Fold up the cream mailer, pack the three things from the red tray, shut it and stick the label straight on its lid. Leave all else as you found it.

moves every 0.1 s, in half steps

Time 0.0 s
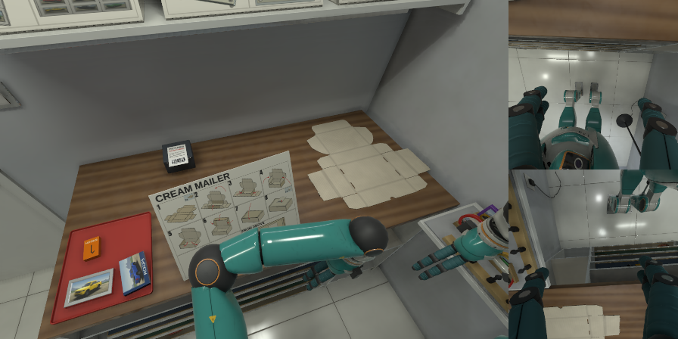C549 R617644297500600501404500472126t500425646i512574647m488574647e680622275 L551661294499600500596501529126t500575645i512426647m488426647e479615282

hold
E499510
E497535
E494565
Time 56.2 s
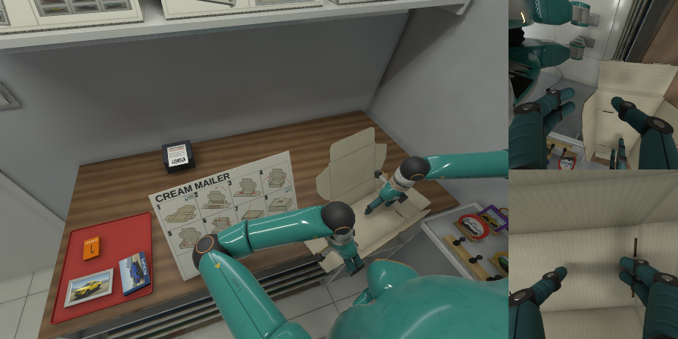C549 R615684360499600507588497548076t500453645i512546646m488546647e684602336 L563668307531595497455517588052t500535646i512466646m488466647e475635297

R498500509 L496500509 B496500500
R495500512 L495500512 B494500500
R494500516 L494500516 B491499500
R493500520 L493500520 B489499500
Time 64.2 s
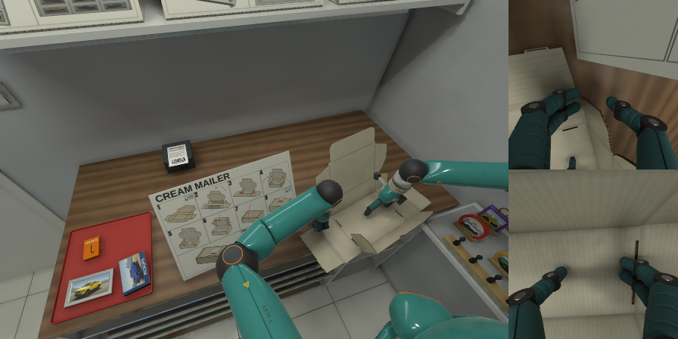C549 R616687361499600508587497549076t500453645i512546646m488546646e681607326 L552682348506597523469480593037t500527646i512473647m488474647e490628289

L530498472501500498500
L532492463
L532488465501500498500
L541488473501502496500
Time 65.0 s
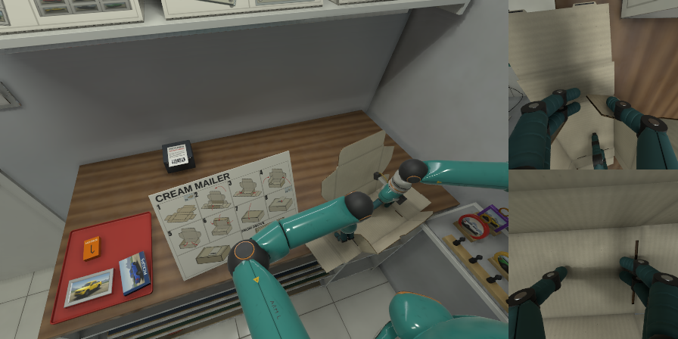C549 R616687361500600508587497549076t500453646i512546646m488546647e681607326 L570678338510596526469478592037t500528646i512473647m488474647e497629292

Rt500494500 L546498525498500500500
L542504535497500503500
L537510540497500505500
L528514544497500505500
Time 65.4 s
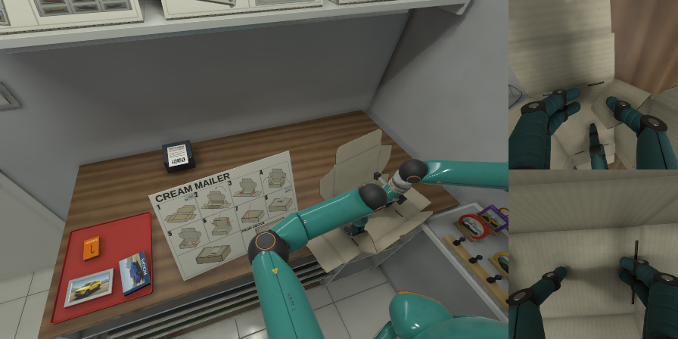C549 R616687361500600508587496549076t500453645i512546646m488546647e681607326 L579678344508597524469479593037t500527646i512473647m488474647e508628297

L520518544
L510514530
hold
Rt500495501
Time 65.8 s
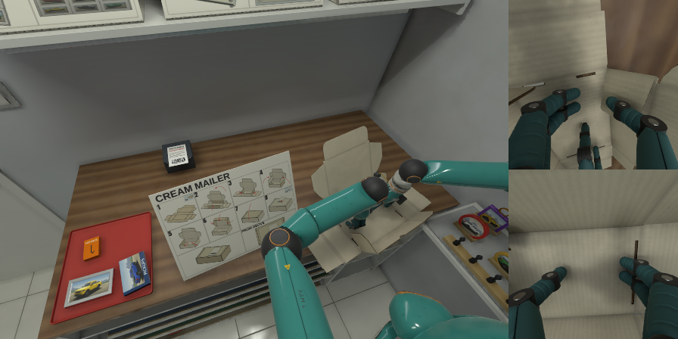C549 R616687361500600508587496549076t500452645i512546646m488546647e681607326 L581680350507597524469480593036t500527646i512473647m488474647e514627298

Rm500501501
Rt500495501
hold
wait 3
L501506504
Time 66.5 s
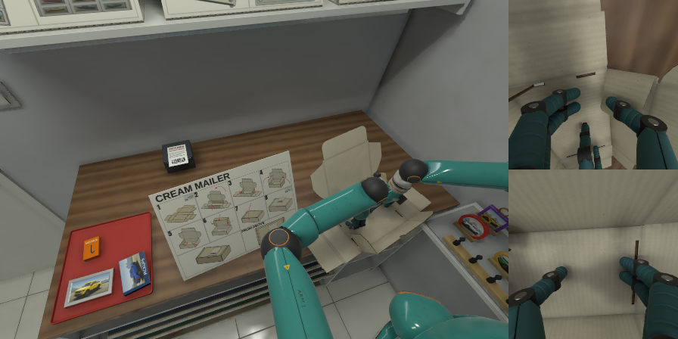C549 R616687361499600508587497549076t500453646i512546646m488546646e681607326 L581680350507597524469479593036t500527646i512473647m488474647e514627298

hold
Rt500495500
L499504504
hold
L499502502t500502500i500499500m500498500
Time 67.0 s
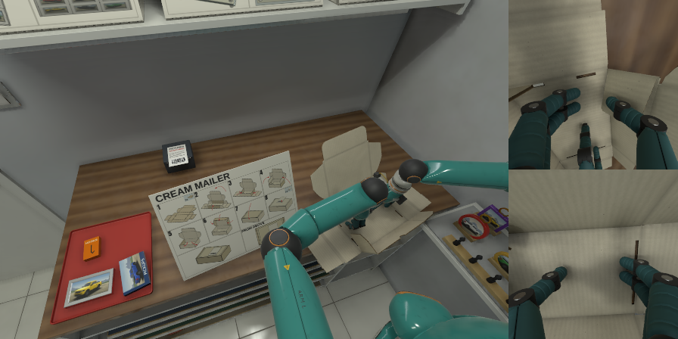C549 R616687361499600508587497549076t500453645i512546646m488546646e681607326 L581681350507597524469479593036t500527646i512473647m488474647e514628298

L503470495500498502500
Rm500501502 L506434484501496504500t500504500i500498500m500498500
L496424468503494505500t500506499i500497500m500497500
L480438454505492505500t500504500m500498500
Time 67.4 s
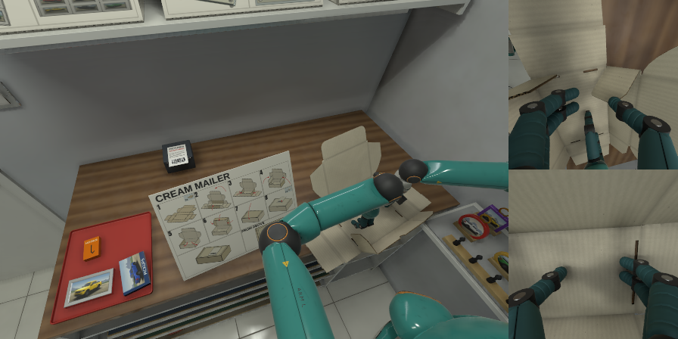C549 R616687361500600508587496549076t500453645i512546646m488546646e681607326 L581668344503596527466476591044t500532645i512471647m488471647e513622299

L462458442508490506500t500505500i500494500m500495500
Rt500496501 L451476432508488508500t500502501i500496500
L450502428508486508500t500505500i500493500m500493500
L450524428508486508500t500502500i500497500m500497500e455504485
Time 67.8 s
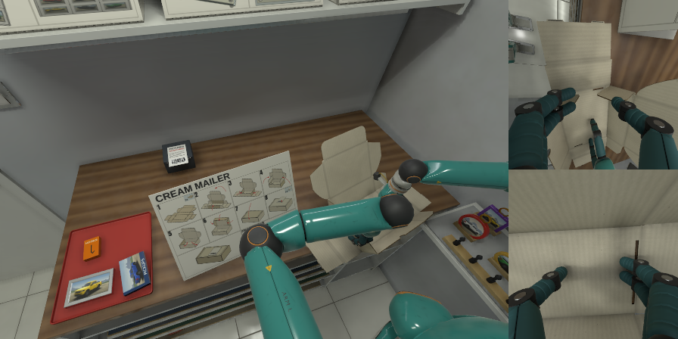C549 R616687361500600508587496549076t500453645i512546646m488547647e681607326 L571664328496594534460467585053t500536646i512465647m488466647e503620297

L452540428506486509500t500507500i500493500m500493500e459494486
L455546431506488509500t500502500i500498500m500497500e468488490
L465558437506490507500t500507500i500493500m500493500e481508490
L473572445505490505500t500502500i500497500m500497500e492528492
